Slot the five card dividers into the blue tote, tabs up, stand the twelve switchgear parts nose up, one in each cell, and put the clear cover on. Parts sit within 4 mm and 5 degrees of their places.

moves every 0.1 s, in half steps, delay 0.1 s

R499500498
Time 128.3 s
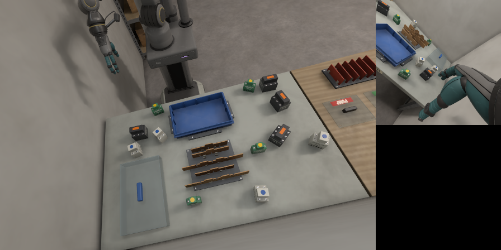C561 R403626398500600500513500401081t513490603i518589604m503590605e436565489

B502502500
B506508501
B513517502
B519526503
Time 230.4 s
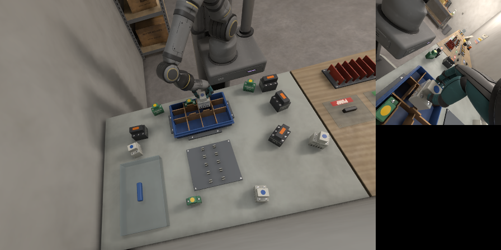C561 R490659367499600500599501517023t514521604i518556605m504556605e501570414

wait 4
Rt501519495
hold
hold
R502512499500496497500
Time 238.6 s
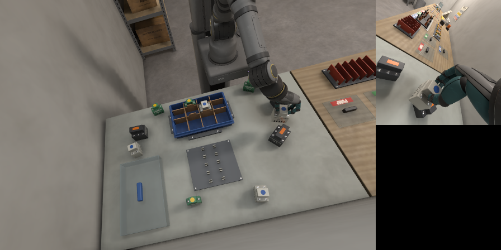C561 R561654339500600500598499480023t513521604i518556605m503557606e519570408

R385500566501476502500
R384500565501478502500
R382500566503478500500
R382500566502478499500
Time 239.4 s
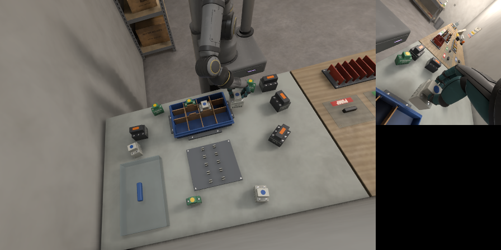C561 R522654361500600499600500507023t513521604i518556605m503557606e513566420

R418522547503484500500
R446532532503488500500
R472530516
hold
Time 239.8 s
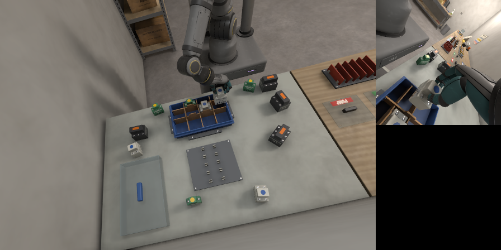C561 R507657370500600500599500516023t513521604i518556605m503557606e510566420

hold
hold
hold
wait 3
R499514498496498498500
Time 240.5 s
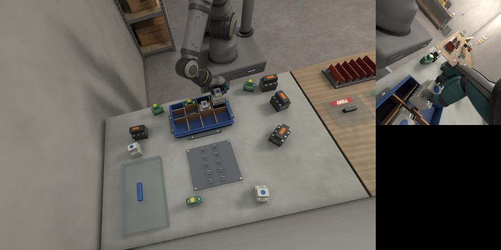C561 R506660370500600500598500517023t513521604i518556605m503557606e509567419

R499530498495498496500
R499550498
R499560498
R499560498
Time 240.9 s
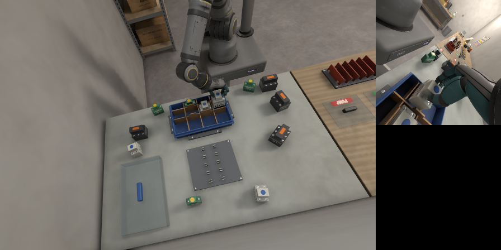C561 R506665370502600498598499518023t513521604i518556605m503557606e508568416

R502554499
R502544499
R502534499
R500522500
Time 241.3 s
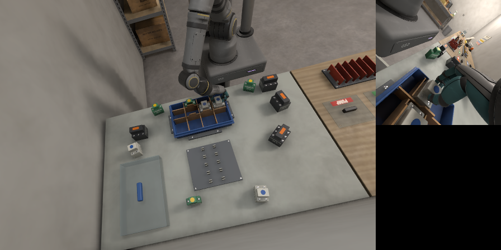C561 R506674370502600498598499518023t513521604i518556605m503557606e505570410

R500510500
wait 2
Rt501510498i499494499m500496499
Rt501500500i500499500m500499500
R500498500t500499500i500501500m500501500
R500494500t500499500i500502500m500502500
R499476498t500499500i500502500m500503500
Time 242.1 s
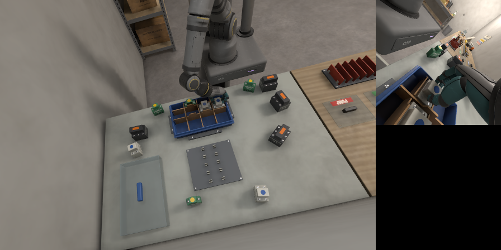C561 R506676370502600498598499518025t513519605i518557605m503557606e504571409

R506458498t500498500i500503500m500503500
R535450497500498500500t500492500i500507500m500508500
R571454495500496500500t500494500
R604470494500492500500i500505500
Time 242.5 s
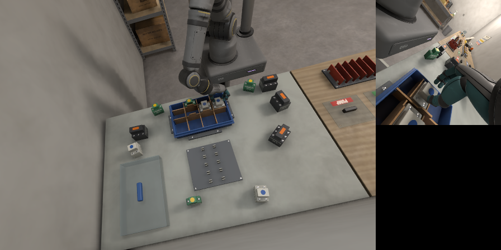C561 R508671370501600498598499518032t512517605i518561606m503562606e507569412

R623484492503492500500
R631494494503492500500
R634498494502492499500
R634500494500492500500
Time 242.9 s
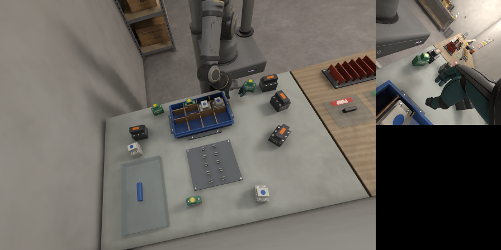C561 R526667369501600499597500523041t512513605i518566606m503567606e512567416

R634500494500492500500
R633500492500492500500
R633498492500492500500
R633498492500492500500
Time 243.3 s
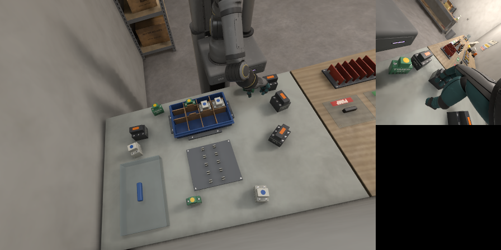C561 R549667368500600499596500527041t512512605i518566606m503567606e517567415

R629502493500492500500
R604512494
R575524495500496497500
R539522496
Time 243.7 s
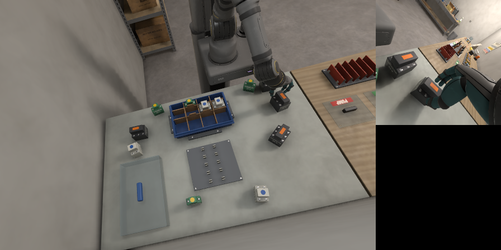C561 R570668367499600500595501532041t512512605i518566606m503567606e521569410

hold
hold
R500500500
hold
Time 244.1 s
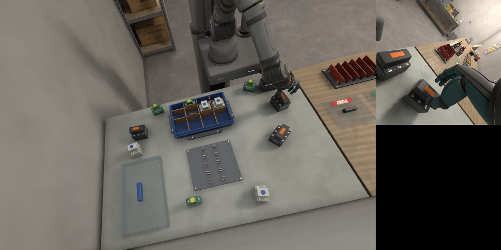C561 R576670367500600500595500533041t512512605i518566606m503567606e523571406

hold
R499512498t500507500i500494500m501494500
R499524498
R498534501m500494500
R498534501t500505500i500494500m500494500
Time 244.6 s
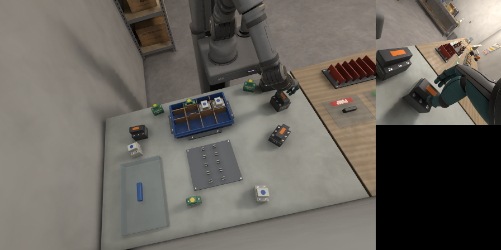C561 R576673367500600500595500532031t512518605i518561606m504562606e523572405

R498524501t500505500i500494500m500494500
Rt500499500i500494500m500494500
Rt501503499i500497499m500498499
Rt501511497i499493498m500496498
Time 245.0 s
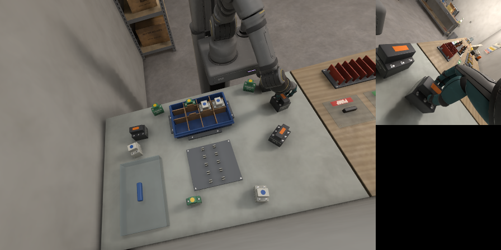C561 R576676367500600500595500533025t512519605i518556606m504557606e523573402

Rt502520495i499490497m500495498
Rt502521494i499489497m500494498
Rt502521494i500488496
R500498500
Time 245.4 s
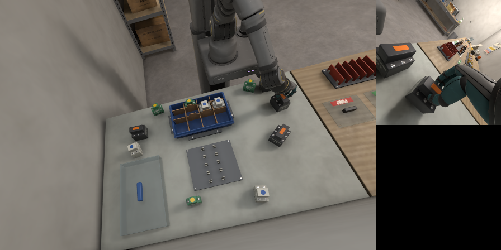C561 R575677367500600500595500533023t513521604i517556605m503556605e523573402

R500484500
R499466498
R499434498
R496410498
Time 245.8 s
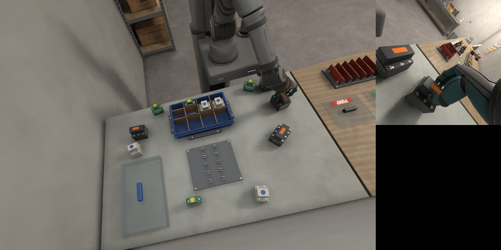C561 R576674367500600500595500533023t513521604i518556605m503557606e523573403

R482392496
R463394493500502500500
R431422486501504502500
R404458483501506502500
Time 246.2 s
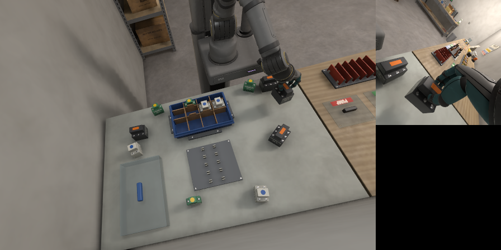C561 R572657367500600499595500532023t513521604i518556605m503557606e522568414

R386484479501508502500
R378496478500508500500
R376498476500508500500
R376500476500508500500
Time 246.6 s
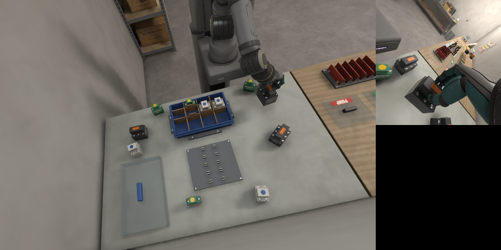C561 R554654363500600500596500528023t513521604i518556605m503557606e518566419

R378498478500508500500
R378498478501508502500
R378498478501508502500
R379498477501508502500
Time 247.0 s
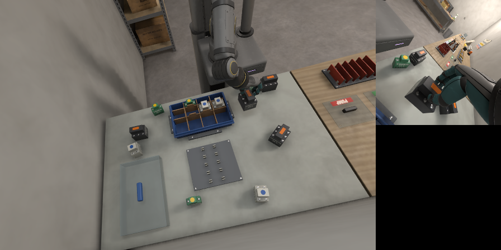C561 R533654359500600500597500523023t513521604i518556605m503557606e515567417

R382502477500508500500
R389506480500508500500
R417520484
R449530490
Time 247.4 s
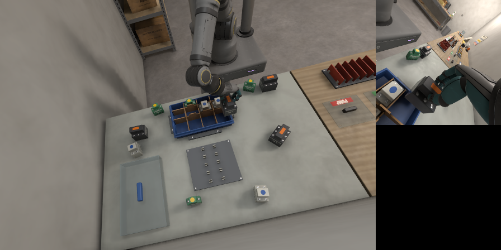C561 R514655355501600500598499519023t513521604i518556605m503557606e510569412

R476528495
hold
R497504500498502501500
R500498500
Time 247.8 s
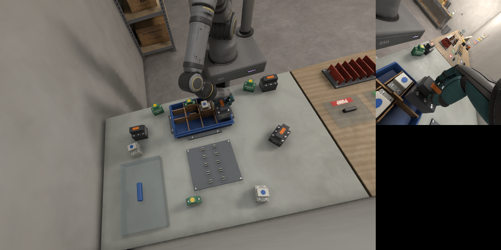C561 R509659354500600500598500518023t513521604i518556605m503557606e507571408

hold
hold
hold
hold
hold
